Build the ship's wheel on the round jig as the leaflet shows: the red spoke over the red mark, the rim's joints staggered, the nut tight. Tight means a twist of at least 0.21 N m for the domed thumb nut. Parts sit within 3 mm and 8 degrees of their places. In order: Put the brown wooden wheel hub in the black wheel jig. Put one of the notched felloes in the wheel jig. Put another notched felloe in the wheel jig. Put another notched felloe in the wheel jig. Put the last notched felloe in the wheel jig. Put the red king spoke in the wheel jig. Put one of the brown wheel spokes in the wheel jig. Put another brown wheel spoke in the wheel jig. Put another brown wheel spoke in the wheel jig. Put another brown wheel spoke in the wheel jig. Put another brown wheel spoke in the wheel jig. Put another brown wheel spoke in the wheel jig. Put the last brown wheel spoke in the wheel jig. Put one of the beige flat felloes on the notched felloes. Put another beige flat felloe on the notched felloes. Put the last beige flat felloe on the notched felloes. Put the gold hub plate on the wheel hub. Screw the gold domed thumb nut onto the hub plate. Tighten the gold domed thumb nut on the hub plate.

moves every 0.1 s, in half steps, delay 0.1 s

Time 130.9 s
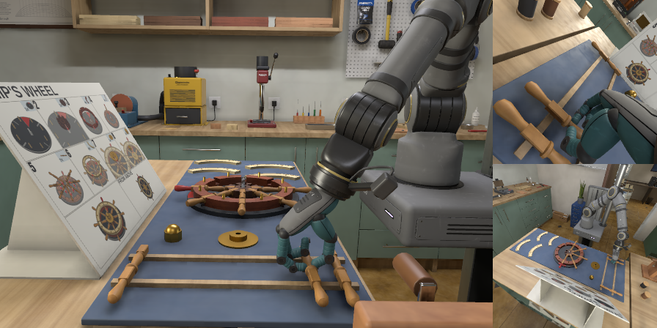C512 R523562363521598500402521502000t515529589i516546591m506537557e588462404

Rt500506498i500494497m500500497
hold
hold
R498482501i501494497m500501498
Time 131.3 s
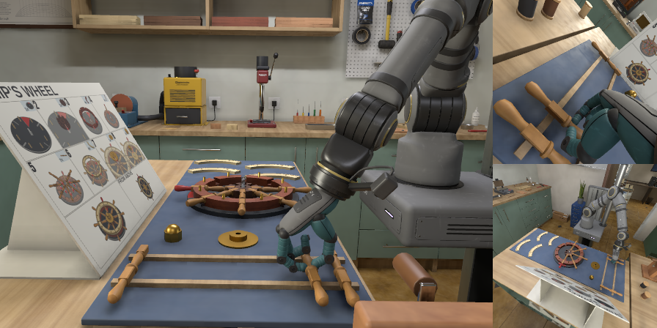C512 R523562363521598500402521502000t515529590i515546591m506537555e588462404

R498462504500502500500
R495434514500512500500
R490420530498526501500
R479420563498544501500
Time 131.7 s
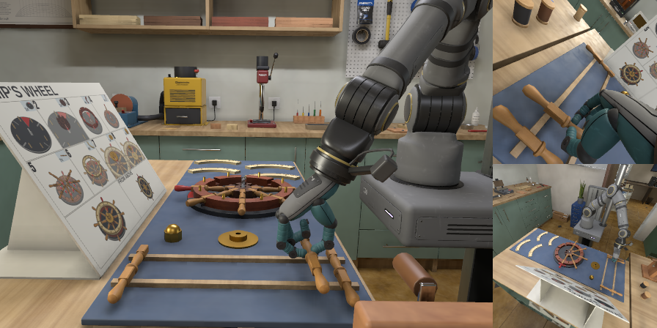C512 R523555364520598499402520505001t515529590i516546592m506538553e589460406

R467436594500558500500
R461458613500568500500
R461478616501572502500
R463490612501572502500
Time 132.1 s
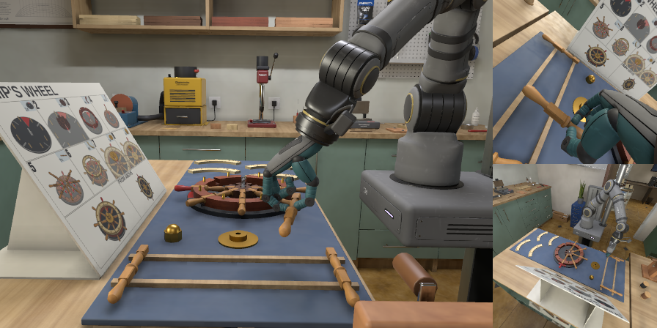C512 R518545379518598492409520537001t515529590i516546592m506538553e591455413

R464496606502572503500
R466500602503572500500
R466500599503572500500
R468500595503572500500
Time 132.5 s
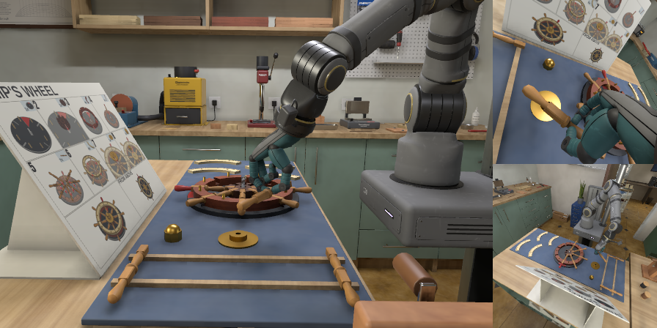C512 R511544398512598485436519575001t515529590i516546592m506538553e589455413

R467500594501572502500
R469500593504572502500
R469500593503572500500
R469500593503572500500
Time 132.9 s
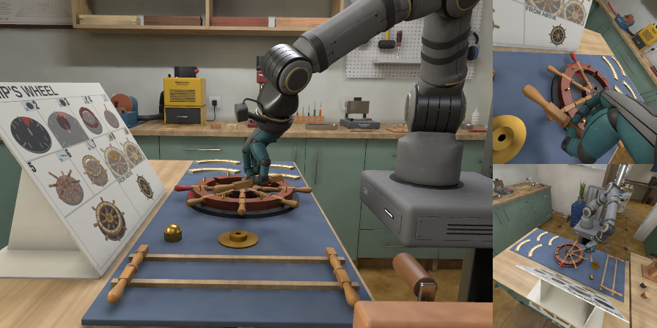C512 R506544414504599483473517595001t515529590i516546592m506538553e583459410

R469500593503572500500
R468500595503572500500
R468500595503572500500
R466500599503572500500
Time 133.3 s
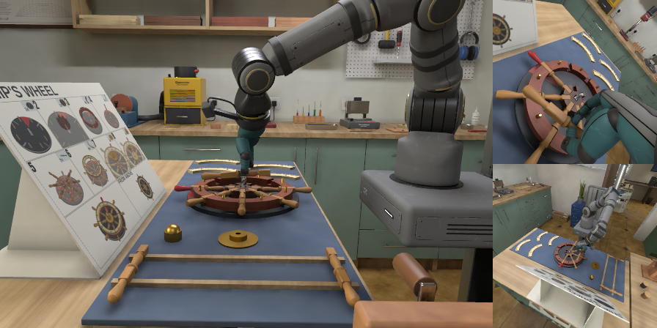C512 R501544427498599484509516598001t515529590i516546592m506538553e576463409

R464500606503572500500
R461506613502570499500
R459514617502570499500
R462530607502560499500
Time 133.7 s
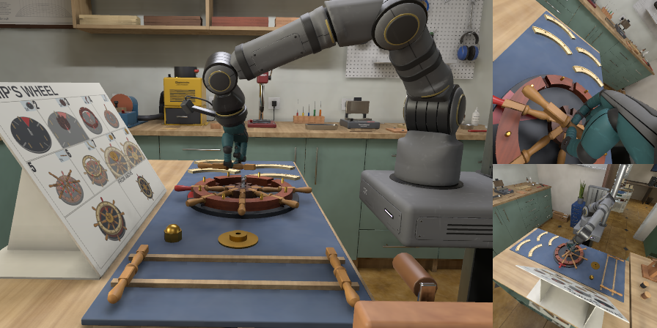C512 R494545448492599488554514583001t515529590i516546592m506538553e559472414

R469544590503550500500
R481550559501534502500
R491546532500522500500
R497530512
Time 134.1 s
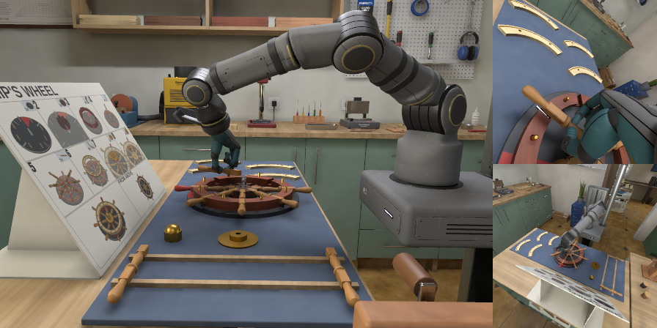C512 R489553460490599492572513568001t515529590i516546592m506538553e549481421

R501516504
hold
hold
hold
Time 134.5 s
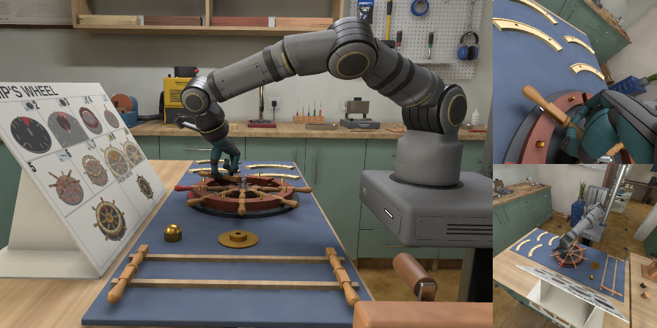C512 R489555460490599492573513567001t515529590i516546592m506538553e548483421

R498500501506502501500
R498500501511504502500
R498500501517504503500
R498502501517504503500
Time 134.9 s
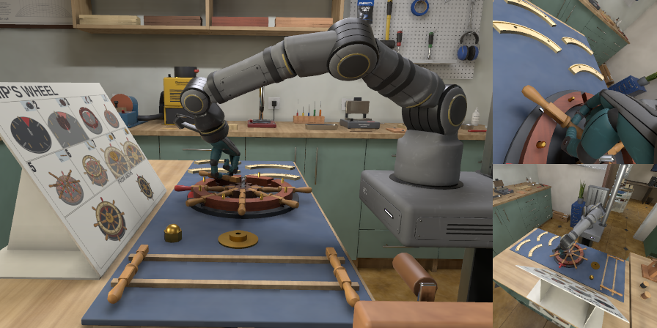C512 R489555460489599497574511566001t515529590i516546592m506538553e548484420

R500504500513504501500
R501506502
R501506502
R500506503
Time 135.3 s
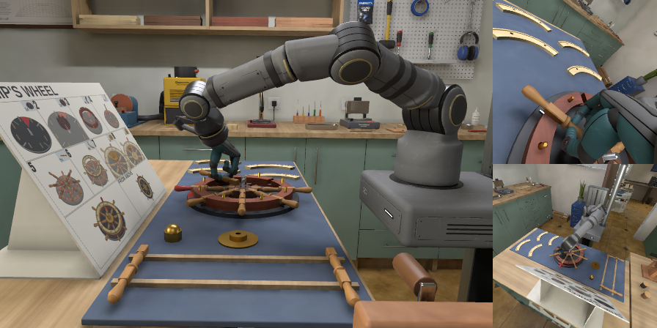C512 R489556460489599503575507565001t515529590i516546592m506538553e548485418

hold
hold
hold
hold
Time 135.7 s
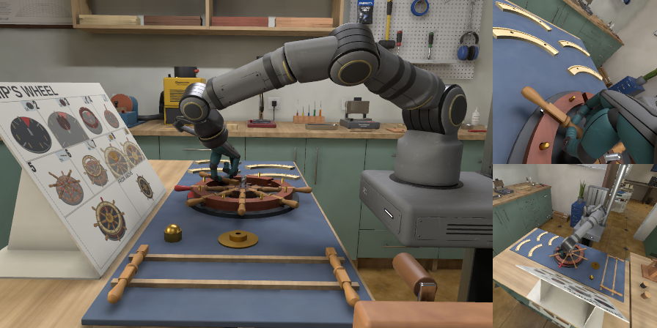C512 R489557461489599503575507565000t515529590i516546592m506538553e548485418

R500502500
R501504502501500502500
R501508502503500500500
R501508502
R500510500
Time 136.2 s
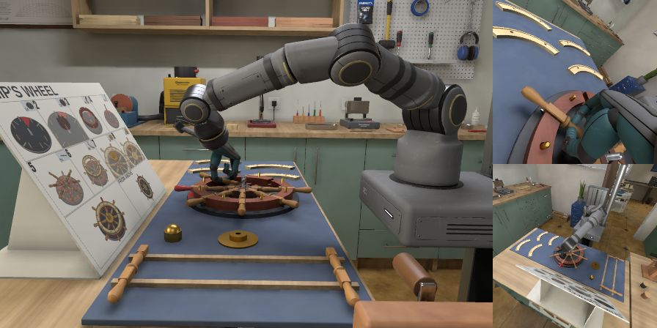C512 R489557461488599504575507565000t515529590i516546592m506538553e548486418

R500510500503500500500
hold
R500504503
hold
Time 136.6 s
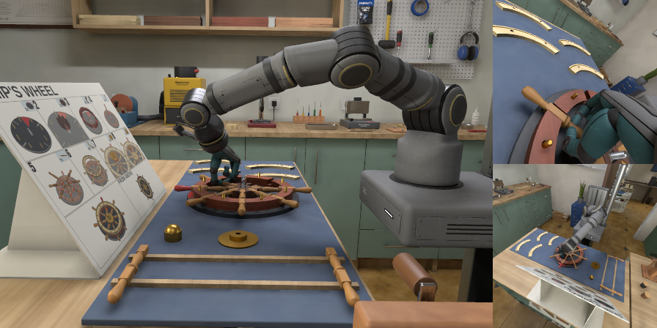C512 R489559461488599505575506565000t514529590i516546592m506538553e548487417

hold
Rt501503499i501497498
Rt500500501i500500501
Rt500499500i500501500
Rt500498500i500502500
Rt500497500i500502500
Rt500497500i499503500
Rt500495500i499506500m500499503
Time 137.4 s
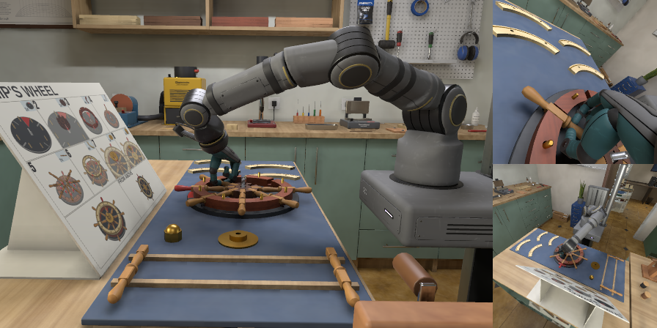C512 R489559461488599505575506565004t514526590i516549592m506538553e548487418

Rt500497500m500500505
Rt500500501m500500505
Rm500500505
R500490500t500501500m500499504
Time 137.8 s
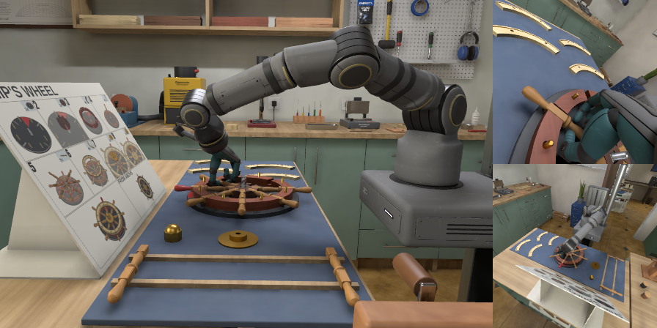C512 R489559461488599505575506565009t514524591i515554592m506537559e548487418

R500472500m500499504
R500450493500494500500
R495430479500482497500
R486426451500464497500e530472473
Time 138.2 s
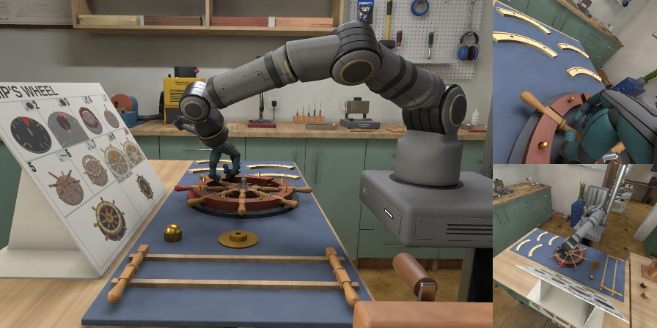C512 R489554460488599505574506567008t514524590i515554592m506536562e549485418

R477438418501448494500
R470458393501436494500
R469476387504430495500
R469490391504428495500
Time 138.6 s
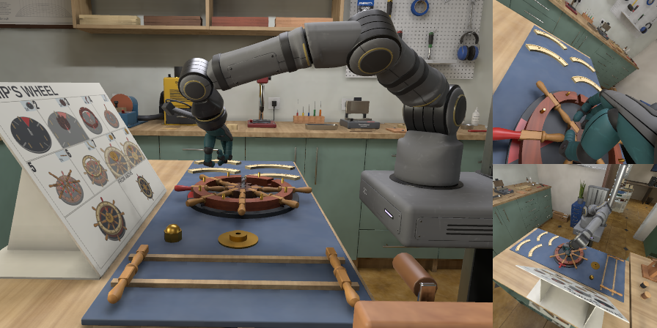C512 R484544444490599502547503588008t514524590i515554592m506536562e556481411

R472496399504426495500
R473500403504426495500
R473498406503428498500
R474500407503428498500
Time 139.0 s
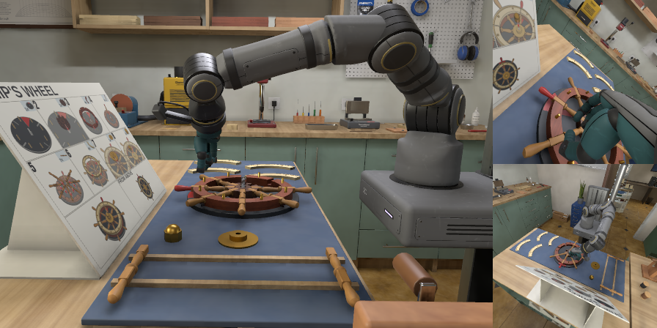C512 R480544426493600501505500600008t514524590i515554592m506536562e561480405

R474498410504428499500
R475500412506428498500
R476500413506428498500
R476498413504428499500
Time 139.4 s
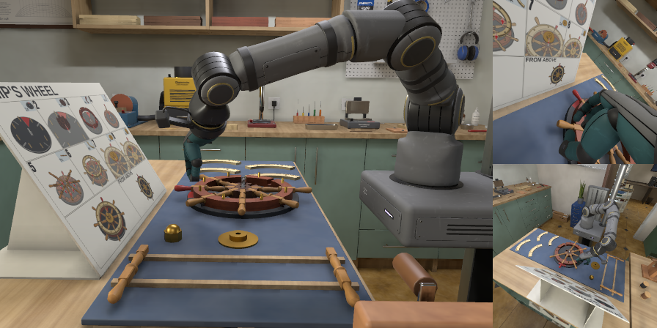C512 R475544411494600501464497593008t514524590i515554592m506536562e565479402

R475498412504426499500
R475498412504426502500
R475500409504428502500
R474500405505428504500
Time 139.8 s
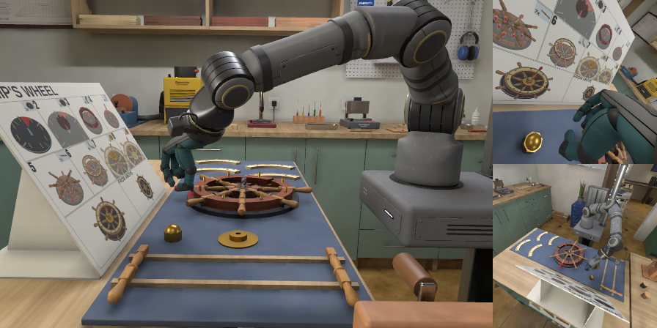C512 R471544395494600501428494569008t514524590i515554592m506536562e568477401

R472500401505428504500
R470504395505428504500
R469514391504428502500
R470530395502432503500
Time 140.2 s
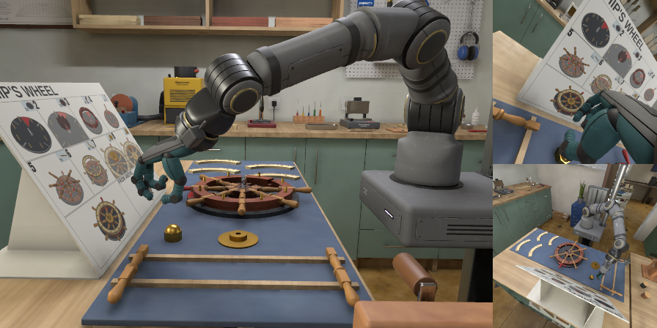C512 R467544380492600502408492538008t514524590i515554592m506536562e567478401

R475548412501442504500
R482558439500456503500
R489558468500472503500
R493544488498484501500
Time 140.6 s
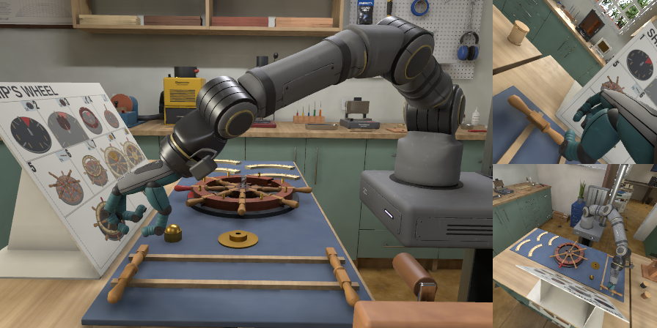C512 R463552365490599501401490506008t514524590i515554592m506536562e562485401

hold
hold
R501502502
hold
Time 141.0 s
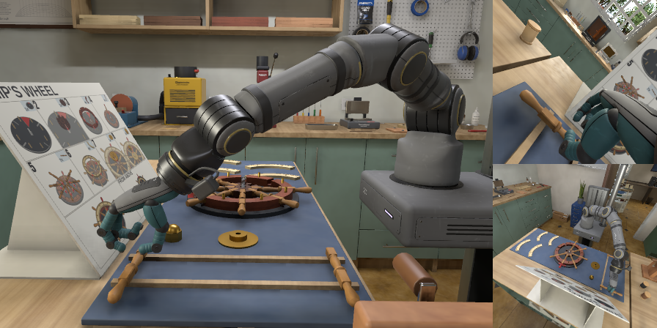C512 R463556364490599500401490502008t514524590i515554592m506536562e560487401

hold
R500508503
R500520503
R500528503
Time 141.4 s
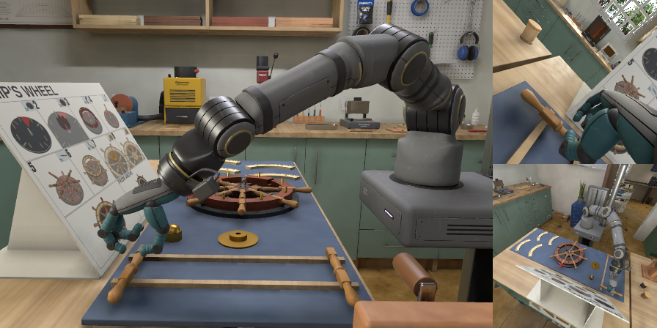C512 R463558364490599500401490502008t514524590i515554592m506536562e560488401

R501530502
R501520502
R501510502
hold
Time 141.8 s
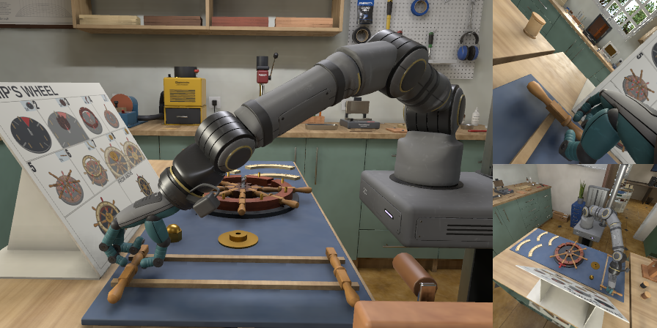C512 R463562364490599500401490502008t514524590i515554592m506536562e560490400

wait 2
Rt500505500i500495500
hold
Ri501495500
Ri501495500
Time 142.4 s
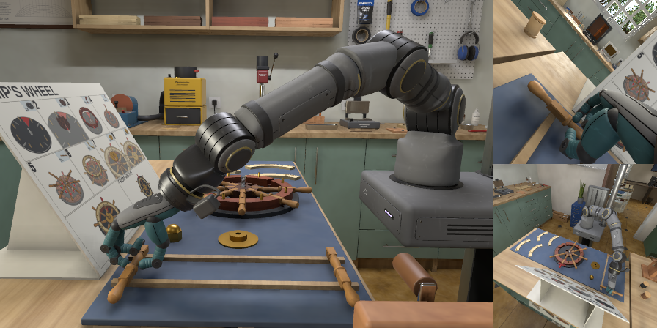C512 R463562364490599500401490502003t514528590i515551592m506536562e560490400

Ri501495500
Rt500497500i500499499
Rt500500499i500498498m500500499
Rt501503498i501496497m500500497
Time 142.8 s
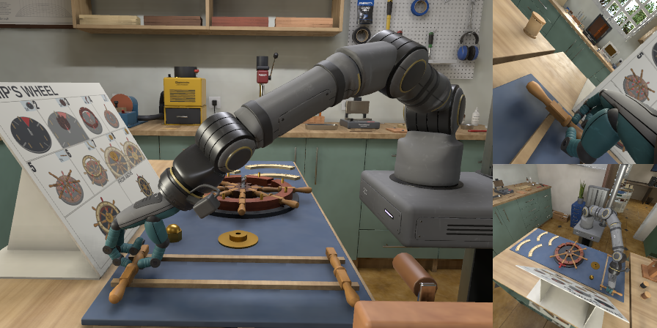C512 R463562364490599500401490502002t514527591i516548592m506536562e560490400

Rt501505497
Rt501506498i501495498m500500497
Rm500500497
hold
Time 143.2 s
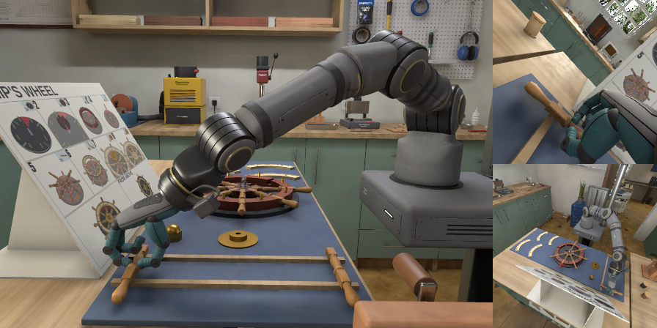C512 R463562364490599500401490502000t515529589i516547591m506536559e560490400

Rt501506498i501494497m500500497
hold
R500496503m500500497
R500482503
R501462504500498500500
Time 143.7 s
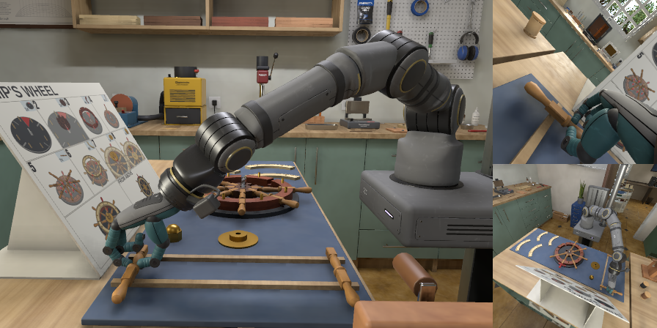C512 R463562364490599500401490502000t515529590i516546592m506536555e560490400

R506436511500490500500m500501499
R513420528500478500500
R528420561500460500500
R544434594500446500500
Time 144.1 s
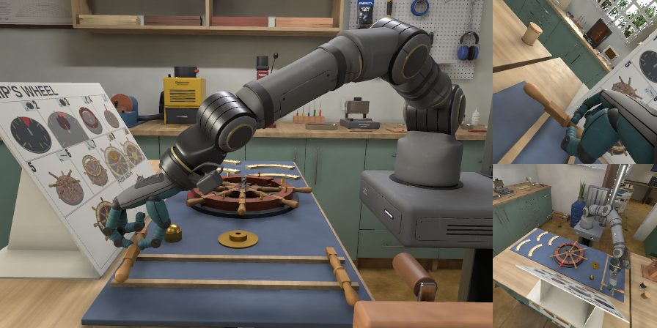C512 R464551367489599499401489494000t515529590i516546592m506537553e562478406

R557458607500436497500
R560476605502434499500
R555488598500434500500e485446675
R550492592500434500500e487474674
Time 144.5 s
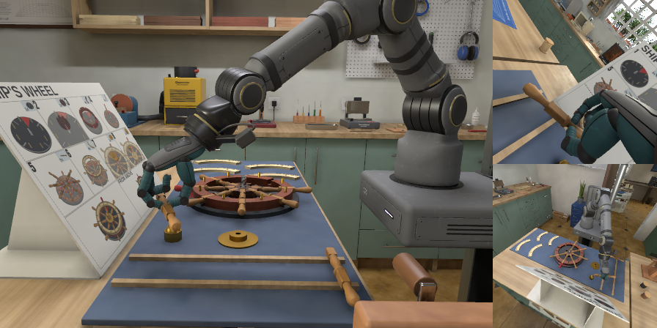C512 R473545384491600496409490460000t515529590i516546592m506537553e561461432

R548494592499432498500e488498673
R546494593499430498500
R546494593497428500500
R546494593497428500500
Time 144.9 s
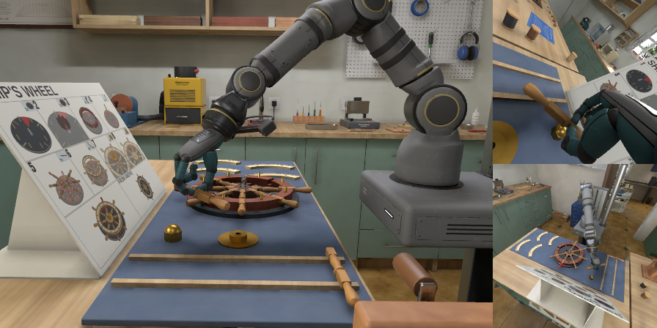C512 R482545399493600494431491428000t515529590i517546592m506537553e560462459

R546494593496428498500
R546496593498428497500
R544498594498428497500
R546500593499428498500
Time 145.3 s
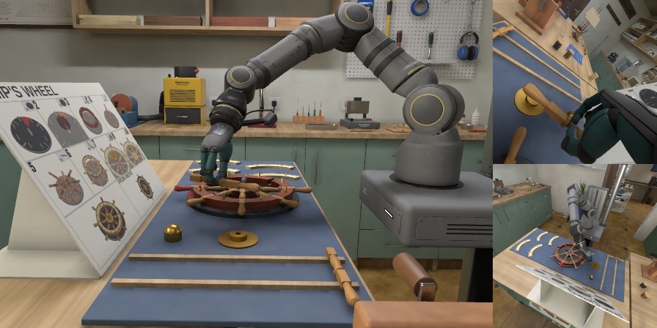C512 R490544414496600491466490406000t515529590i517546592m506537553e562469476

R547500594499428498500
R548500596499428498500
R551500599499428496500
R554500604500428497500
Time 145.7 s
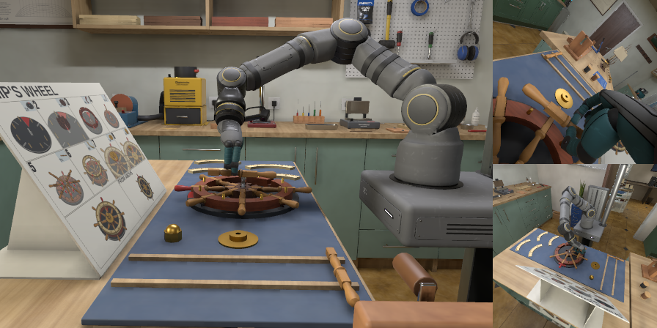C512 R498544429500599490508490401000t515529590i517546592m506537553e563475484

R557504612500428497500
R562512618500428497500
R557526612502434496500
R548540596502446496500
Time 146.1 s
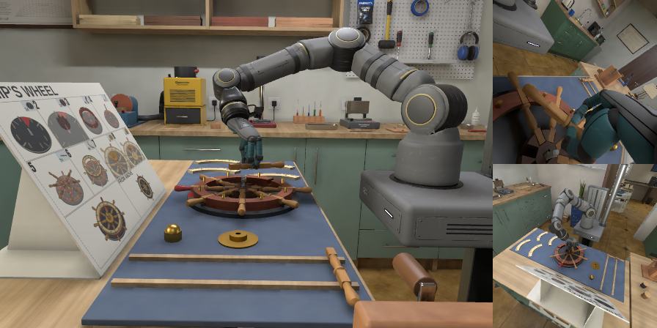C512 R508545448504600491547490412000t515529590i517546592m506537553e564478488

R535548568500460497500
R520548540500476497500
R510538517502486499500
hold
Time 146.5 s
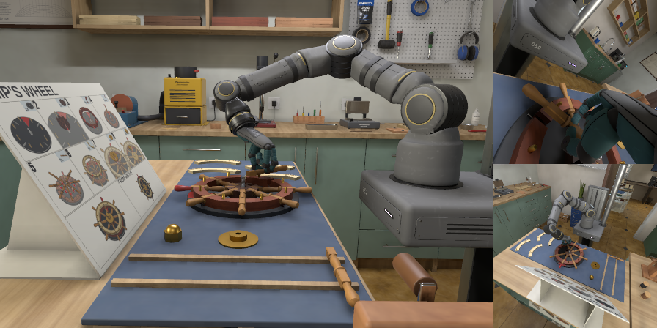C512 R513552459507599492565490425000t515529590i517546592m506537553e563483490

R501508502
hold
hold
hold
R500502500505504496500
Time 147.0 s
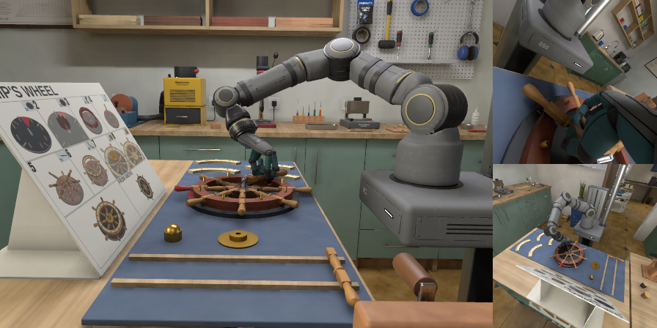C512 R514554459507600493567490426000t515529590i517546592m506537553e563483490

R500504500508506494500
R500506500508506494500
R500506500
R500506500
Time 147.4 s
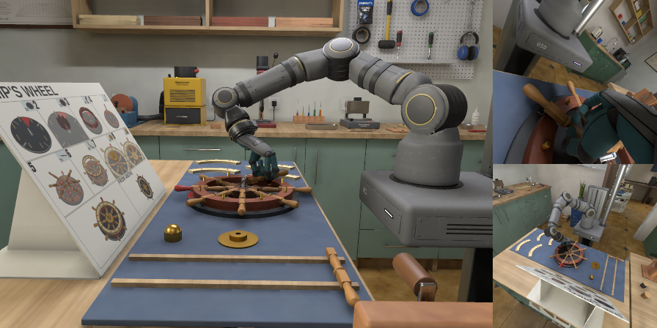C512 R514555459510599497564491424000t515529590i516546592m506537553e562483489

R500506500
hold
hold
hold
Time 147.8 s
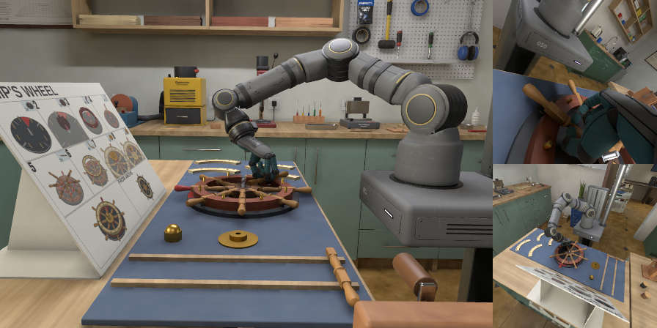C512 R514556459510599497564491424000t515529590i516546592m506537553e562483489

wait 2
R499500498
hold
Rt502506497i500494497m500501499
R500500500
hold
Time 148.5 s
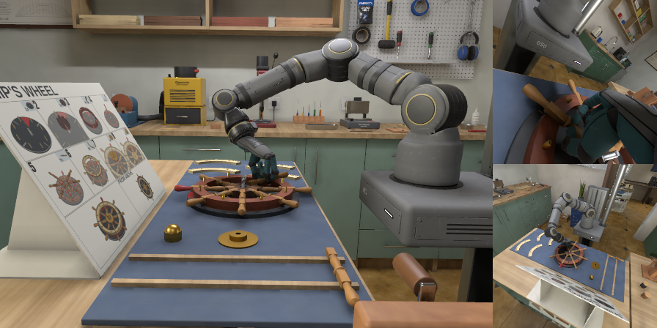C512 R514556459510599497564491424000t515529590i516546592m506538553e561483489

hold
R500502500
R500504500499500498500
R500508500
